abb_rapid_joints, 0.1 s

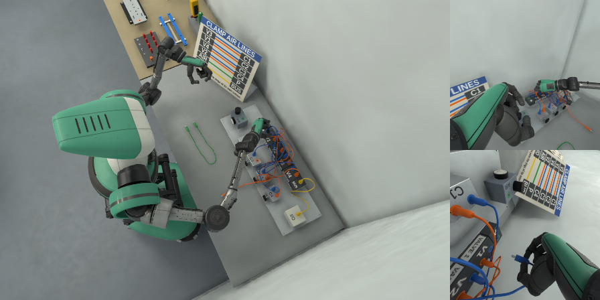R joints 87 29 -88 87 40 -27 -27, 678 28 170, 87 -2 -49, 2 100 -1, 1, tips 18 35 106, 19 56 108, 6 46 63, -11 43 55, -22 42 51. L joints 27 34 31 129 83 -99 34, 411 257 324, 8 -70 -71, -98 9 -20, 12, tips 17 -28 106, 17 -67 108, 7 -44 74, -10 -40 66, -21 -39 59. Torso joints 232. Base. Camera 304 -496 1425, 10 35 -93, 96 -27 0
T_ROB_R: MoveAbsJ [87.5,28.6,-87.6,86.8,40.3,-27.2,-26.7], vmax, fine, tool0;
T_ROB_R: g_MoveTo 0.9;
T_ROB_R: Set_thumb [18.4,34.8,106.0];
T_ROB_R: Set_index [18.7,55.9,107.7];
T_ROB_R: Set_middle [6.3,45.6,62.8];
T_ROB_R: Set_ring [-10.5,43.0,55.5];
T_ROB_R: Set_little [-21.8,42.4,50.9];
T_ROB_L: MoveAbsJ [26.9,33.8,31.5,129.0,83.3,-98.6,34.3], vmax, fine, tool0;
T_ROB_L: g_MoveTo 12.3;
T_ROB_L: Set_thumb [17.1,-27.9,106.1];
T_ROB_L: Set_index [17.2,-66.7,107.9];
T_ROB_L: Set_middle [6.5,-43.7,73.9];
T_ROB_L: Set_ring [-9.8,-40.3,65.8];
T_ROB_L: Set_little [-21.3,-39.1,59.4];
Set_torso [232.0];
Set_base [0.0,0.0,0.0];

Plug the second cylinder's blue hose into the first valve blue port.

T_ROB_R: MoveAbsJ [77.2,22.4,-80.5,79.4,20.6,-25.3,-21.6], vmax, fine, tool0;
T_ROB_R: g_MoveTo 0.5;
T_ROB_R: Set_thumb [19.8,52.5,95.3];
T_ROB_R: Set_index [22.3,39.1,96.8];
T_ROB_R: Set_middle [6.3,45.5,62.9];
T_ROB_R: Set_ring [-10.1,42.7,55.6];
T_ROB_R: Set_little [-21.3,42.3,51.2];
T_ROB_L: MoveAbsJ [27.1,33.8,31.5,129.0,83.4,-98.6,34.4], vmax, fine, tool0;
T_ROB_L: Set_thumb [17.0,-27.8,106.1];
T_ROB_L: Set_index [16.8,-66.5,107.9];
T_ROB_L: Set_middle [6.5,-43.8,74.1];
T_ROB_L: Set_ring [-9.9,-40.4,65.3];
T_ROB_L: Set_little [-20.8,-39.6,59.5];
Set_torso [230.9];
Set_base [-0.1,0.0,0.0];
